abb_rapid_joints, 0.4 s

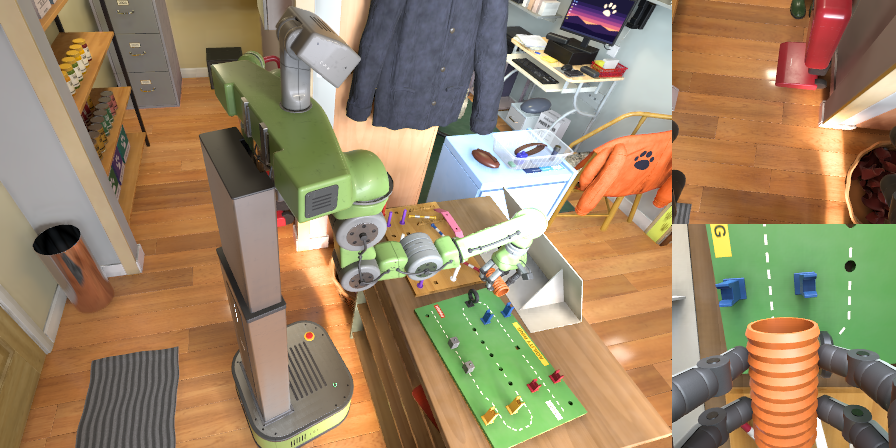R joints 14 6 69 34 125 142 -58, 555 -317 150, 0 1 -100, -98 19 0, 38, tips 18 -27 146, 18 27 146, -18 27 146, -18 -27 146. L joints 84 -15 89 64 130 138 -145, 139 678 314, 8 49 -87, 99 -17 0, 126, tips 18 74 147, 18 -74 147, -18 -74 147, -18 74 147. Torso joints 742. Base. Camera -280 -704 1093, 38 61 -70, 88 -47 6
T_ROB_R: MoveAbsJ [14.4,6.2,69.4,34.0,125.2,141.6,-58.5], vmax, fine, tool0;
T_ROB_R: g_MoveTo 37.8;
T_ROB_R: Set_thumb [18.4,-26.8,146.1];
T_ROB_R: Set_index [18.4,27.0,146.2];
T_ROB_R: Set_middle [-18.4,26.9,145.8];
T_ROB_R: Set_ring [-18.4,-26.9,146.2];
T_ROB_L: MoveAbsJ [84.4,-15.4,88.7,64.2,129.9,137.8,-145.4], vmax, fine, tool0;
T_ROB_L: g_MoveTo 126.1;
T_ROB_L: Set_thumb [18.4,74.0,146.6];
T_ROB_L: Set_index [18.4,-74.1,146.5];
T_ROB_L: Set_middle [-18.4,-74.1,146.5];
T_ROB_L: Set_ring [-18.4,74.1,146.5];
Set_torso [742.0];
Set_base [0.0,0.0,0.0];

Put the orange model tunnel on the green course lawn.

T_ROB_R: MoveAbsJ [24.9,13.9,63.2,30.0,128.5,136.3,-67.0], vmax, fine, tool0;
T_ROB_R: g_MoveTo 23.0;
T_ROB_R: Set_thumb [18.4,-6.6,139.4];
T_ROB_R: Set_index [18.4,-1.9,135.7];
T_ROB_R: Set_middle [-18.4,-1.9,135.4];
T_ROB_R: Set_ring [-18.4,2.4,135.5];
